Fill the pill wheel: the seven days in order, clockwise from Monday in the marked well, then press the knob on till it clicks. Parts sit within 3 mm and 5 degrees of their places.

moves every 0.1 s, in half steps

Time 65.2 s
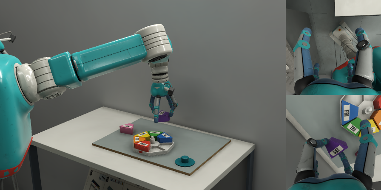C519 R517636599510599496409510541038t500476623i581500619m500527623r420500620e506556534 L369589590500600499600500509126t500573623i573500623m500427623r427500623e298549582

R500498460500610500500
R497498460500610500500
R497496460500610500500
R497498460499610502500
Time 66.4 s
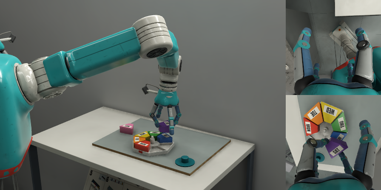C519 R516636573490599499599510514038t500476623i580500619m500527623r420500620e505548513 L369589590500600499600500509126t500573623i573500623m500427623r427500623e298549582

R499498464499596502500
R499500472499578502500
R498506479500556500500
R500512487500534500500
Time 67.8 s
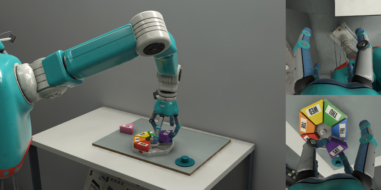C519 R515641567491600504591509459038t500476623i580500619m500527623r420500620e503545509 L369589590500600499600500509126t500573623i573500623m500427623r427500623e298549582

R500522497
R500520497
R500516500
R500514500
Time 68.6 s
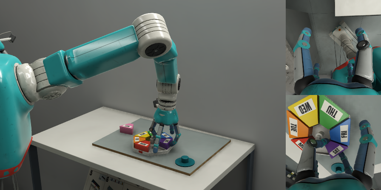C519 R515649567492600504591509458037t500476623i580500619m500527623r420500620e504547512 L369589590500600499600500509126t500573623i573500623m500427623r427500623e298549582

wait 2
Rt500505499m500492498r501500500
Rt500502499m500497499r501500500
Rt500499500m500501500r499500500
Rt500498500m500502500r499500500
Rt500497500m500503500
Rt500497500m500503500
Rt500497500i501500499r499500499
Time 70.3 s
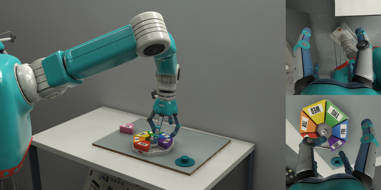C519 R514640568492600503594508467048t500469623i585500616m500531623r415500617e503546508 L369589590500600499600500509126t500573623i573500623m500427623r427500623e298549582

R487484518503444500500i509500494r490500493
R481494523503424500500i508500494r492500494
R476498529503408500500
R475498531504400501500
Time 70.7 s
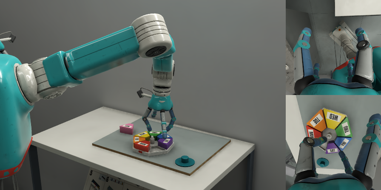C519 R510639574491600500596508526047t500470623i595500610m500531623r406500610e504547511 L369589590500600499600500509126t500573623i573500623m500427623r427500623e298549582

R475498531503396502500i502500498r497500498
R475496531503396502500
R475496534502394504500
R475498534502394504500r498500498
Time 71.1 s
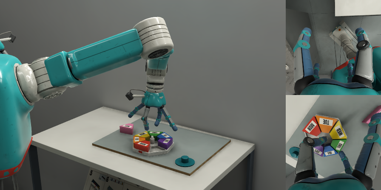C519 R504639581490599495548509587047t500470623i596500609m500531623r405500610e505550518 L369589590500600499600500509126t500573623i573500623m500427623r427500623e298549582

R473498533502396504500
R475498531500396503500
R475498531499394504500
R473498533499394504500
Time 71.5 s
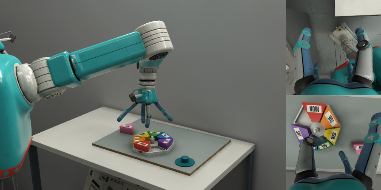C519 R498639588494599488471510595047t500470623i596500608m500531623r405500610e506553527 L369589590500600499600500509126t500573623i573500623m500427623r427500623e298549582

R473498533498396503500
R472496531498396503500
R472496531496394502500e492508544
R473498530497394500500
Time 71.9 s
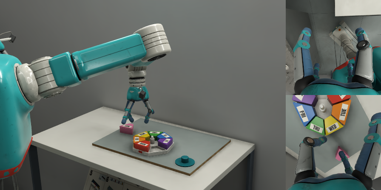C519 R492639595504599485411510545047t500470623i596500608m500531623r405500610e505556537 L369589590500600499600500509126t500573623i573500623m500427623r427500623e298549582

R473496533497396500500
R473498530494396501500
R473498530496396499500
R473498530497396498500
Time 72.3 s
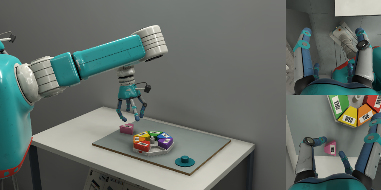C519 R487639602515598489406511469047t500470623i596500608m500531623r405500610e503558544 L369589590500600499600500509126t500573623i573500623m500427623r427500623e298549582

R475498527497404498500
R478498523497414498500
R485504517498436499500
R490512510500456500500
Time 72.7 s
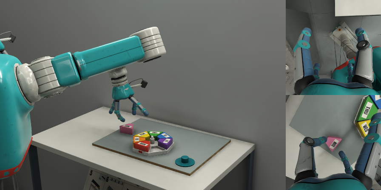C519 R483640607520598497438510422047t500470623i596500608m500531623r405500610e502560548 L369589590500600499600500509126t500573623i573500623m500427623r427500623e298549582

R495516506500478500500
R499516502
R500510497
R500502497e498494503
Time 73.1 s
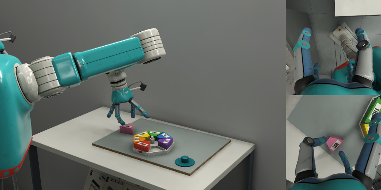C519 R482643608520598498443510419047t500470623i596500608m500531623r405500610e502561549 L369589590500600499600500509126t500573623i573500623m500427623r427500623e298549582

hold
hold
R501508498t500498501m500502500
R501518498500498500500
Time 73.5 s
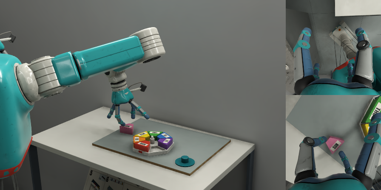C519 R482645608520598498443510419049t500469623i596500608m500531623r405500610e502561550 L369589590500600499600500509126t500573623i573500623m500427623r427500623e298549582

R500524497t500499500
R500524497
R501520498
R500512500
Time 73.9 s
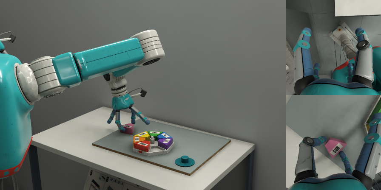C519 R482650608520598498444510418051t500468623i596500608m500532623r405500610e501563551 L369589590500600499600500509126t500573623i573500623m500427623r427500623e298549582

hold
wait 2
Rt500508500m500494500r499500499
Rt500510500
Rt500505500m500494500
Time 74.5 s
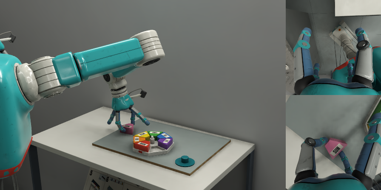C519 R482650608520598498444510418041t500474623i596500608m500529624r406500610e501563551 L369589590500600499600500509126t500573623i573500623m500427623r427500623e298549582

Rt500502500m500494500r498500498
Rt500503499i499500501m500494498
Rt500507497i496500503m500490496r501500501
Ri495500504m500491496r504500503
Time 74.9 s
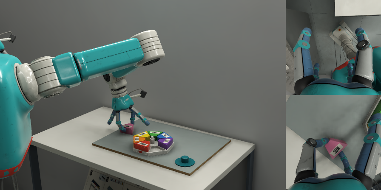C519 R482650608520598498444510418038t500475623i594500610m500527623r407500611e501563551 L369589590500600499600500509126t500573623i573500623m500427623r427500623e298549582

R501496498t500508497i495500504m500491497r505500504
R501488498i495500504r505500504
R500476497t500507498i495500504m500490497r505500504
R498460499i494500504
